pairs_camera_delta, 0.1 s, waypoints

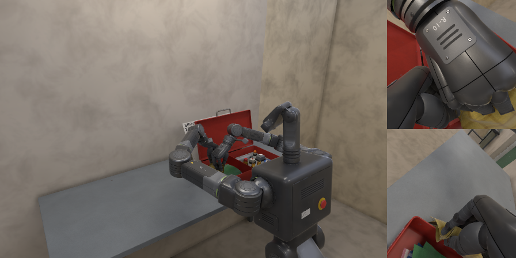R 148 214 1419, 1 94 34, -82 20 -53, 0, tips 11 37 125, 23 48 125, 3 52 127, -12 47 122, -28 49 110. L 110 180 1489, 1 94 33, -82 20 -53, 0, tips 13 -36 125, 17 -51 125, 2 -48 126, -12 -47 122, -28 -49 109. Base. Camera 782, -1 -94 -34

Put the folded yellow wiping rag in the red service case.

R: position x=+19 y=+1 z=+14 rotation rx=+0.1 ry=-0.3 rz=-0.8 thumb thumb_x=+7 thumb_y=+27 thumb_z=-11 index index_x=-3 index_y=-12 index_z=-5 middle middle_x=+2 middle_y=-10 middle_z=-5 ring ring_x=+0 ring_y=+0 ring_z=+0 little little_x=+0 little_y=+1 little_z=+0 | L: position x=+21 y=+5 z=+17 rotation rx=+0.2 ry=-0.8 rz=-0.6 thumb thumb_x=+4 thumb_y=-24 thumb_z=-9 index index_x=+2 index_y=+14 index_z=-6 middle middle_x=+2 middle_y=+8 middle_z=-4 ring ring_x=+0 ring_y=+0 ring_z=+0 little little_x=+0 little_y=+0 little_z=+0 | base forward=+0 left=+0 turn_left=+0.0
